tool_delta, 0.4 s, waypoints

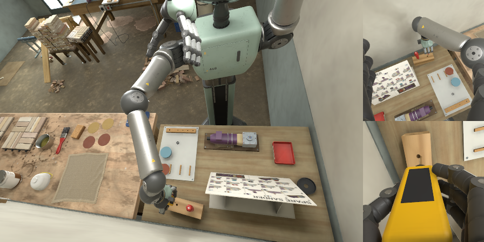R -242 863 90, 1 100 1, 28 -1 96, 35, tips 0 -31 144, 23 20 146, 0 22 146, -23 19 145. L -97 313 384, -35 61 -71, -83 15 53, 126, tips 0 76 145, 23 -74 147, 0 -74 147, -23 -74 147. Base. Camera 1087, -18 85 49, 98 21 0

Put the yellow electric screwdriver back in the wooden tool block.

R496493502499500500486t500535485i500484494m500479493r500480492 L500500499 B500500500
